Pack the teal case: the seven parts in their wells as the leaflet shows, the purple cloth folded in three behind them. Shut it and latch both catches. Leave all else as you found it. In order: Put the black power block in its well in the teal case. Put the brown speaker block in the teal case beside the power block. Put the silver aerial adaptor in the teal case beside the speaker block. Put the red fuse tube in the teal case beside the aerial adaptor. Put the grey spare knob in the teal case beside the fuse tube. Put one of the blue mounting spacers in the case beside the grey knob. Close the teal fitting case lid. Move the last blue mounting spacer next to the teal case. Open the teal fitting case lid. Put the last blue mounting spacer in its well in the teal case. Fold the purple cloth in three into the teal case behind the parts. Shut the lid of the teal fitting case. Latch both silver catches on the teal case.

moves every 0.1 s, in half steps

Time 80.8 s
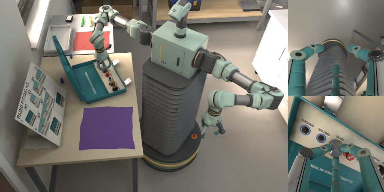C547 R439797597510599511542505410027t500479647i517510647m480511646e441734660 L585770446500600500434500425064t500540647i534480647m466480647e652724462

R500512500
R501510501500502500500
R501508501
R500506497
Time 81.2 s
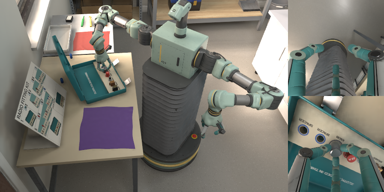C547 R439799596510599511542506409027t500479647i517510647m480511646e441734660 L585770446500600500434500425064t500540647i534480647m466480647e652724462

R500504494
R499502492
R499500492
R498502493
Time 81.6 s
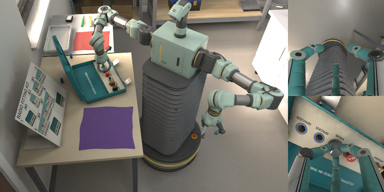C547 R439800595510599511542506409027t500479647i517510647m480511646e440734658 L585770446500600500434500425064t500540647i534480647m466480647e652724462

R499504499
R500506503495500503500t500512495i486492493m512493494e512510511
R502506507488500505500t500513494i484492492m513492493
R505504510481500507500t500515493i483491491m515491492
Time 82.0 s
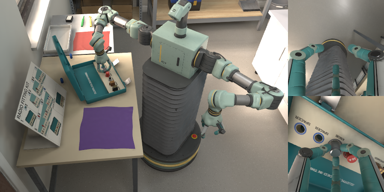C547 R439801595509599509542504409026t500479647i518509647m481511646e441735660 L585770446500600500434500425064t500540647i534480647m466480647e652724462

R505506512479498508500
R504506511481498507500t500512495i486492493m512492494
R505506510486500507500t500510496i488493494m510493495
R503506505492500503500
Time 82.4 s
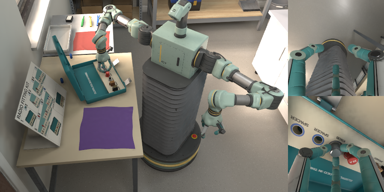C547 R439802597505600498542496409026t500479646i517510647m480511646e448737667 L585770446500600500434500425064t500540647i534480647m466480647e652724462

R503506503
R500504503
R500502503
hold
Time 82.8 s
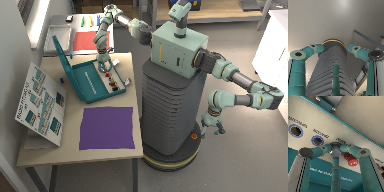C547 R439803597505600496542495409027t500479646i517510647m480511646e450737668 L585770446500600500434500425064t500540647i534480647m466480647e652724462

hold
Rt500508497i491494496m508495496
Rt500503499i497498499m503498499
Rt500499500i501500500m499500500
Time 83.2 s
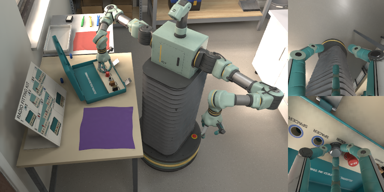C547 R439803597505600496542495409028t500478647i518510647m480511646e450737668 L585770446500600500434500425064t500540647i534480647m466480647e652724462

Rt500498500i502501500m498501500
Rt500497500i503502500m497502500
Rt500496500i503502500m496502500
Rt500490499i510506499m491505500
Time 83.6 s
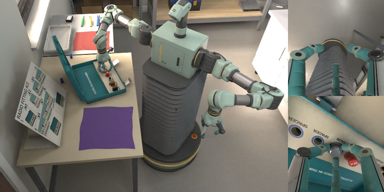C547 R439803597505600496542495409036t500474647i521512647m476513646e450737668 L585770446500600500434500425064t500540647i534480647m466480647e652724462

Rt500490499m494504500
Rt500493500
Ri503502500
R501494501
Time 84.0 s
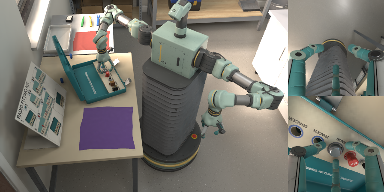C547 R439803597505600496542495409052t500465646i529517646m471516646e450737668 L585770446500600500434500425064t500540647i534480647m466480647e652724462

R501474501t500501500
R495452506500502500500
R467434522500514500500
R436432542503530500500
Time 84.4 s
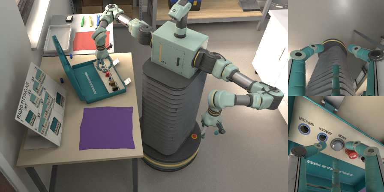C547 R436796599504600496539495408052t500466646i529517646m471517646e451736669 L585770446500600500434500425064t500540647i534480647m466480647e652724462

R401446564503546500500e519494514
R379464577504556501500e513492512
R365478583504560501500e504496504
R361482588504562501500e490490494
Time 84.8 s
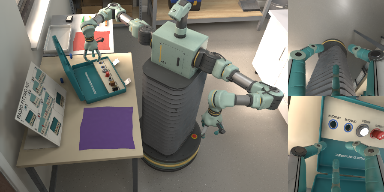C547 R419790609504600497512496401052t500466646i529517646m471517646e453735671 L585770446500600500434500425064t500540647i534480647m466480647e652724462

R361482588504564501500e479490484
R361482588506564502500e469490475
R359484587504564504500e458492466
R362486586504562504500e451494456
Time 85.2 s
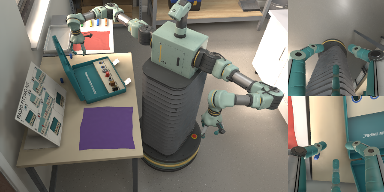C547 R392787626503600498470499404052t500466646i529517646m471517646e449733668 L585770446500600500434500425064t500540647i534480647m466480647e652724462

R368492583504560504500e444496448
R381502574504554504500
R415524553504538504500
R452540530504522504500
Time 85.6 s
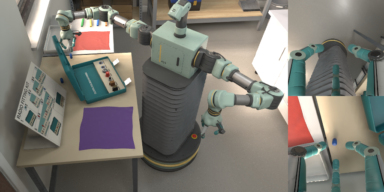C547 R373789638501600499444500417052t500466646i529517646m471517646e440733659 L584770446500600500434500425064t500540647i534480647m466480647e652724462

R484534512
R497516503
R501502501
hold
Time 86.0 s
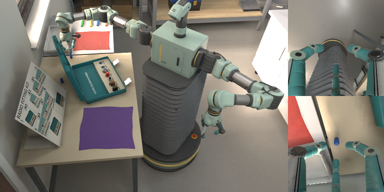C547 R372793639500600500443500418052t500466646i529517646m471517646e439733658 L585770446500600500434500425064t500540647i534480647m466480647e652724462

hold
hold
hold
R503496500
R504496498
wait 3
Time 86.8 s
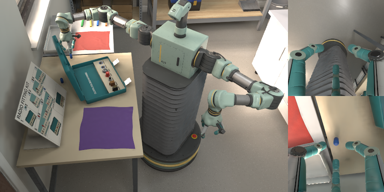C547 R372793638500600500443500418052t500466646i529517646m471517646e439733658 L585770446500600500434500425064t500540647i534480647m466480647e652724462

R503518500t500504500i497498500m503499500
R503540500t500505500i496498500m504498500
R504558498i496498500
R503556500t500505500i496498500m504498500
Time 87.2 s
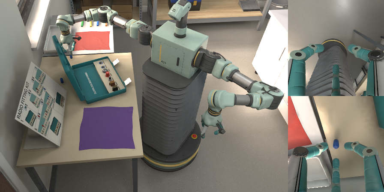C547 R372797638500600500443500418045t500470646i526516646m473515646e439734658 L585770446500600500434500425064t500540647i534480647m466480647e652724462

R504538501t500505500i496497500m503498500
R503518503i496497500m503498500
Rt500505500i496497500m503498500
Rt500504500i496498500m503498500
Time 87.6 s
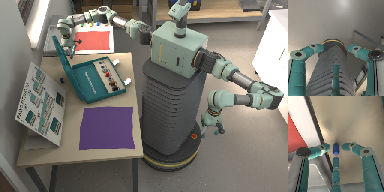C547 R372804638500600500443500418034t500476646i521512646m477513646e439734657 L584770446500600500434500425064t500540647i534480647m466480647e652724462

Rt500504500i496498500m503498500
Rt500504500i496498500m504498500
Rt500504500i496498500
Rt500504500i496498500m504498500
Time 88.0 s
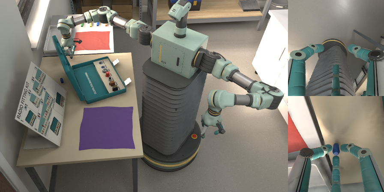C547 R372804638500600500443500418025t500481646i517510646m481511646e439734657 L584770446500600500434500425064t500540647i534480647m466480647e652724462

Rt500504500i496498500m504498500
Rt500504500i496497500
Rt500504500i496497500m504498500
Rt500499500i500499500m504498500
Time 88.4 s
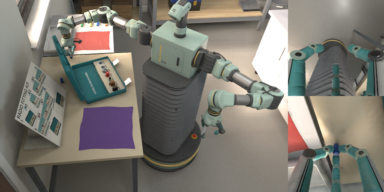C547 R372804638500600500443500418016t500486647i513508647m485509646e439734657 L585770446500600500434500425064t500540647i534480647m466480647e652724462

Rt500501500i498499499m501499500
Rt500506497i492495495m506496496
Rt500511495i487493493m510494494
R503494500
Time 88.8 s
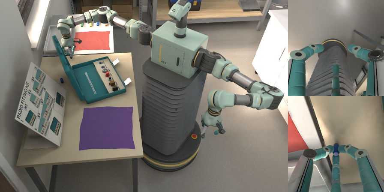C547 R372804638500600500443500418014t500486647i513507646m486508646e439734657 L584770446500600500434500425064t500540647i534480647m466480647e652724462

R503472500
R504446498
R511410488
R521386473
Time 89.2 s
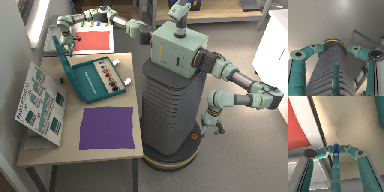C547 R372797638500600500443500418013t500487646i512507646m486508646e440733658 L584770446500600500434500425064t500540647i534480647m466480647e652724462

R541386445m511494494e505492510
R556402424t500511495i487492493m513493493
R559428421t500512494i485491491m514492492
R547450438i485490491m515492492
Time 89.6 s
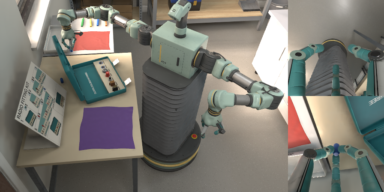C547 R380779627499600500443500418013t500487646i512507646m486508646e441732660 L585770446500600500434500425064t500540647i534480647m466480647e652724462

R530472463
hold
Rt500508496i489493494m510495495
hold
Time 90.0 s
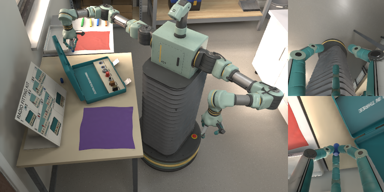C547 R383776622500600500443500418013t500487646i512507646m486508646e441731660 L584770446500600500434500425064t500540647i534480647m466480647e652724462

hold
B501502497
B503507486
B505515471
R504494498 B508522455
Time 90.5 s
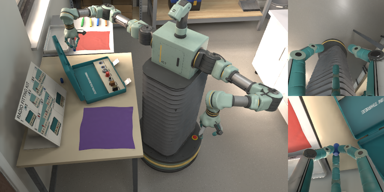C547 R386777627500600500439500420013t500487646i512507646m486508646e446731662 L581769443500600500431500428064t500540647i534480647m466480647e649724456

B512529443
B514534433
B516537426
B516537423
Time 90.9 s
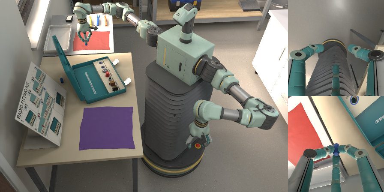C547 R403776642500600500428500431013t500487646i512507646m486508646e470731668 L567770430500600500421500439064t500540647i534480647m466480647e634724430

B516537425
B514534430
B513530438
B510525449
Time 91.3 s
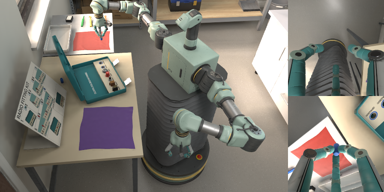C547 R431776660500600500414500449013t500487646i512507646m486508646e499731671 L543770417500600500409500458064t500540647i534480647m466480647e610724404

B507518464
B504510480
hold
hold
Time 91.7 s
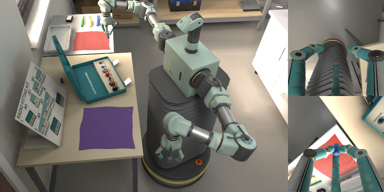C547 R440776663500600500411500455013t500487646i512507646m486508646e509731670 L535770413500600500406500465064t500540647i534480647m466480647e601724396

hold
hold
hold
hold
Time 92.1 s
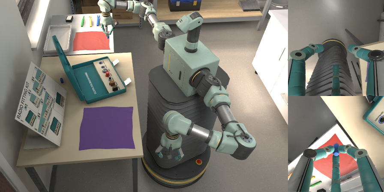C547 R440776664500600500411500455013t500487646i512507646m486508646e508731670 L535769414500600500406500465064t500540647i534480647m466480647e601724396

R502498480501488501500
R499502459503474500500
R495508427506454500500
R491512401507438498500
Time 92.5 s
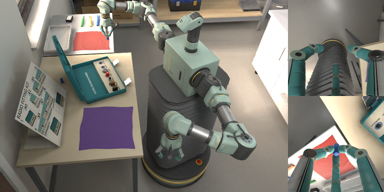C547 R439777659500600502417501444013t500487646i512507646m486508646e507731670 L535769414500600500406500465064t500540647i534480647m466480647e602724396

R488514380507426498500
R489514370508420497500
R489516365507416495500
R489516365508414494500
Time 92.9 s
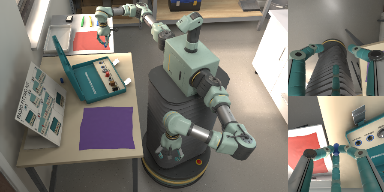C547 R437780640500600506445505417013t500487646i512507646m486508646e499731666 L535770414500600500406500465064t500540647i534480647m466480647e601724396

R489516365508414494500
R489518367508416494500t500509496i490493495
R490532379507424493500
R492546394507434493500
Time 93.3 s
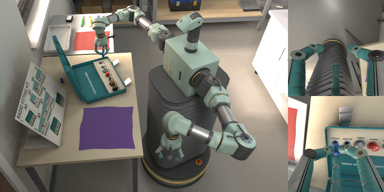C547 R434784615499599512498512401013t500487646i513507647m486508646e485733658 L535770414500600500406500465064t500540647i534480647m466480647e602724396

R494556431505456494500
R498556463
R501538490500492500500t500509495i488493493m511494494e491504495
R503518500i489493494
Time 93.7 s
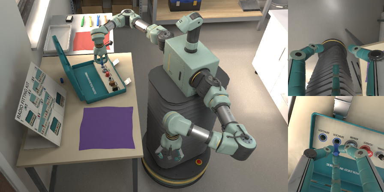C547 R433793606500599514518514403013t500487646i513507647m486508646e478736652 L535770414500600500406500465064t500540647i534480647m466480647e602724396

Rt500509496m510494495
hold
hold
hold
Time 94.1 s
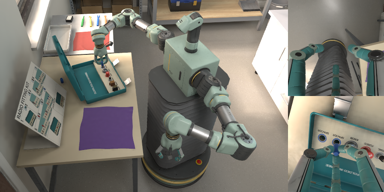C547 R433794606499599514518514403013t500487646i512507647m486508646e478735653 L535770414500600500406500465064t500540647i534480647m466480647e602724396

hold
hold
R502498504
hold
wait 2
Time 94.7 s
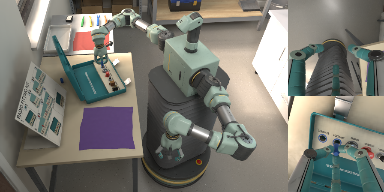C547 R433794607499599514518514403013t500487646i512507647m486508646e479735653 L535770414500600500406500465064t500540647i534480647m466480647e602724396

hold
R503502500504502496500
R503506500509502492500
R503510500514502491500
R503512500512500492500
